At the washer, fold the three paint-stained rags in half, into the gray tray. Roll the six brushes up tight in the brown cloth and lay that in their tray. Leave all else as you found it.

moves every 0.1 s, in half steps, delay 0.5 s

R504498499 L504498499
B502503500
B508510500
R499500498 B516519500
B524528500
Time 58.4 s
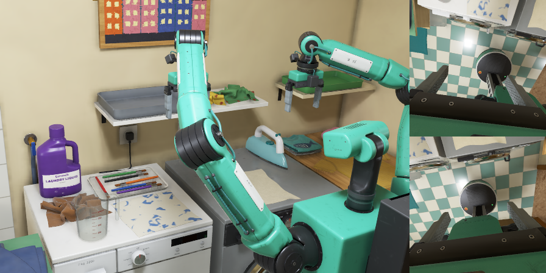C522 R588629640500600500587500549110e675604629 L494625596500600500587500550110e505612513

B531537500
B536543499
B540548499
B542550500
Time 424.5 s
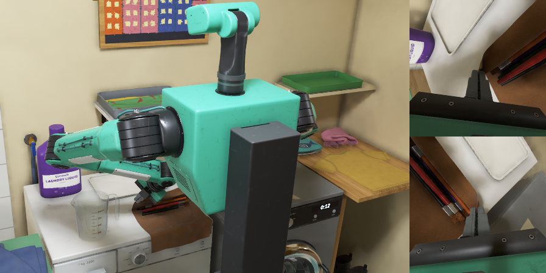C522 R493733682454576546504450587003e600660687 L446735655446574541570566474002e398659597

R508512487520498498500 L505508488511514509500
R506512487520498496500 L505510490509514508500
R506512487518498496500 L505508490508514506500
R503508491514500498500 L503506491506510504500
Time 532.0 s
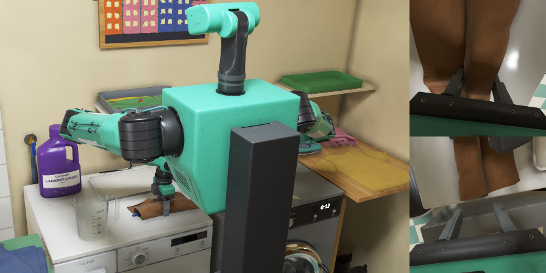C522 R509733678469595505452479585060e617660680 L471748658500600501547501411050e406644612

hold
L499500498500500500497
L499500498
hold
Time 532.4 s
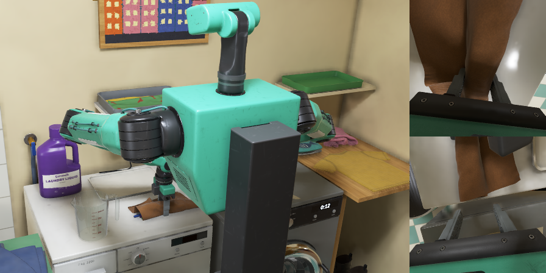C522 R509733678469595505452479585060e617660680 L471748658499600501547501411045e406644613

hold
hold
L499498496503500501497
L499496496
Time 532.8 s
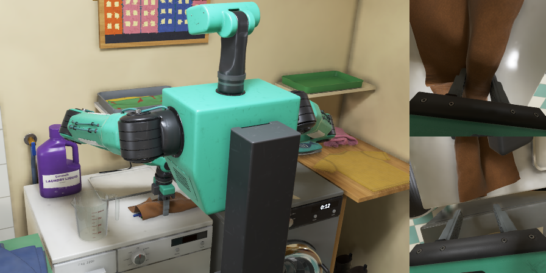C522 R509733678469595505452479585060e617660680 L471748658499600501547501412041e406644612

L499494496503500501500
L499492498505500503500
L499492496507500502500
L501490496508500504500
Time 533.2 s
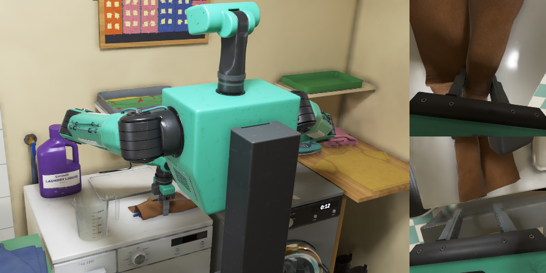C522 R509733678469595505452479585060e617660680 L471748658499600501547501412040e406644613

L501490496508500504500
L501490496510500505500
L500488494513500506500
L502486493515498508500
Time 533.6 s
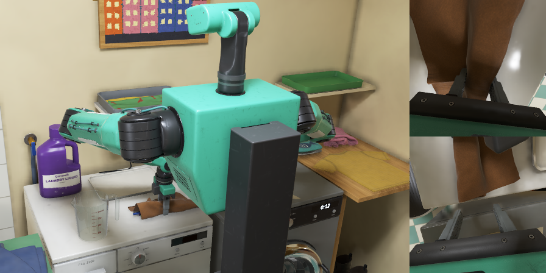C522 R509733678469595505452479585060e617660680 L471747658498600504546505412040e406644612

L502486493515498508500
L503488495515500508497e504492505
L501488496513500506500
L501490496509500503497
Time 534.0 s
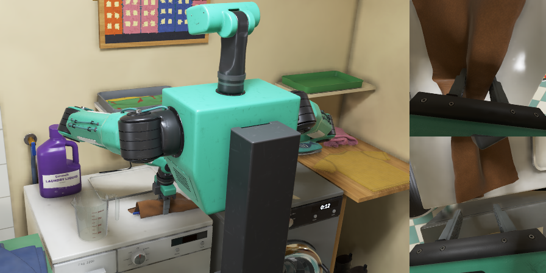C522 R509733678469595505452479585060e617660680 L471745658494599511546512412039e405642612

L499494496505500503500
L499498496503500501497
hold
L499498498500500500497
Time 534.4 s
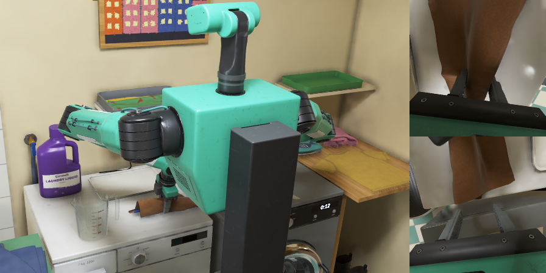C522 R509733678469595506452479585060e617660680 L472743657488597521546524414036e405641613

hold
L499498498500500500497
hold
L499498498500500500497
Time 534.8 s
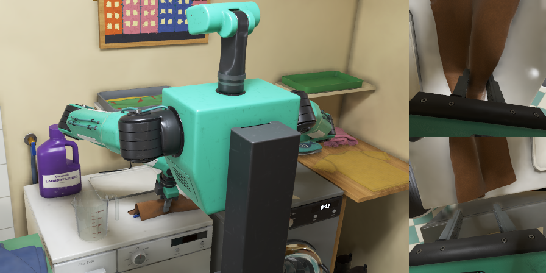C522 R509733678469595505452479585060e617660680 L472742657487596525546528415031e405641613

hold
L499498498500500500497
hold
L501500496500500500497
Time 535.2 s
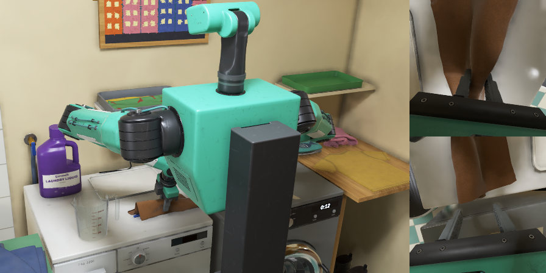C522 R509733678469595505452479585060e617660680 L472742657487596524545528415025e405641613

hold
hold
hold
hold
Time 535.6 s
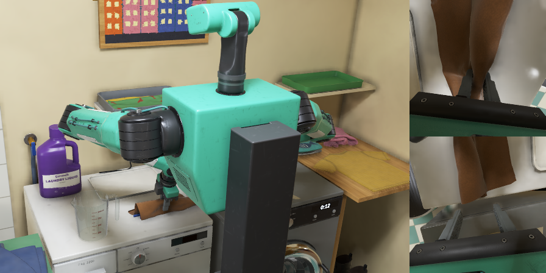C522 R509733678469595505452479585060e617660680 L472742657487596524545528415020e406641613

L499498498500500500506
L499498498499500498519
L499496498497500497500
L497492499492498496512
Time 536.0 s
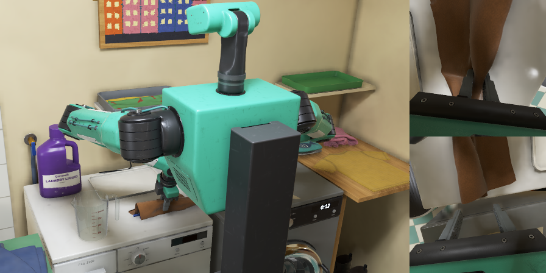C522 R509733678469595505452479585060e617660680 L472742657487596524545528415017e406641613

R495498497499500498500 L497486499492498496500
R491496499499500496493 L499482498492498496505
R484496501498500494500 L497476499492498494500
R474494504499502490490 L494470500490498495496
R466494505498502488500 L482470502490498495500
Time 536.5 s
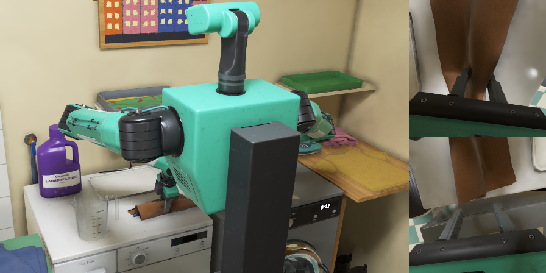C522 R509734678469595505452479585060e617660680 L472742657488597523546526415036e405641613

R459494505498502486493 L468476504490498495492
R457496503497500484500 L452484507490500495500
R455496504496500482493 L442490510492500494492e472482478
R457496503496502482500 L440494511492500494500
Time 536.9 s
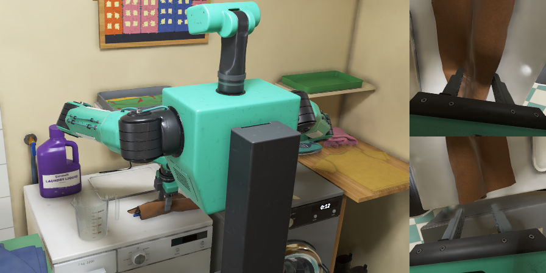C522 R508733678471596505451481585053e614661681 L472738657491598517548519414053e404638612

R459496503497502484500 L444496510492500496497
R469498502499500490500 L460496507495500497500
R481496500500500494500 L473496502497500499500
R493496498 L489496499
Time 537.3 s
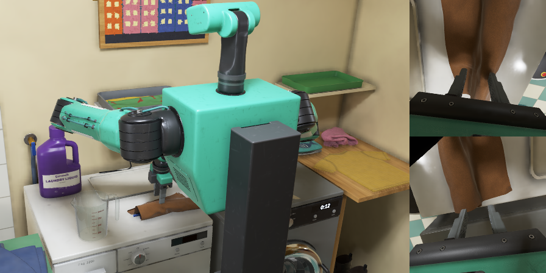C522 R500733680481598503451488586039e601663685 L465733658494599509549511414041e400634609

R497498499499500498497 L497496499
R499500498500500500497
R499498498
R501498497
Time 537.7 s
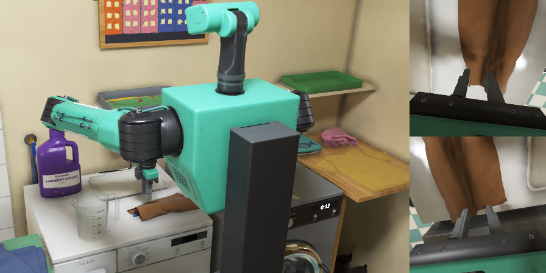C522 R491732681492600501450496587032e587664688 L454733661498600504550504413030e395632605

hold
hold
hold
R498502501499500498497 L499502496500500500495
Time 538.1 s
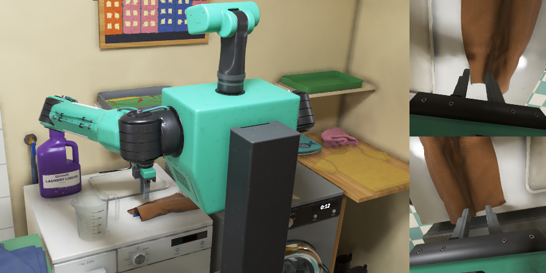C522 R490732681494600501450496587029e585664688 L452732661498600503549504413030e394631604

R495506504499500498487 L497508497497500499485
R490514507501500496500 L492516496
R486520509500500494492 L490522495497500499493
R484526509500500494500 L489528493497500499500
R488530508500500494500 L492532494497500499500
R493530504 L495532497
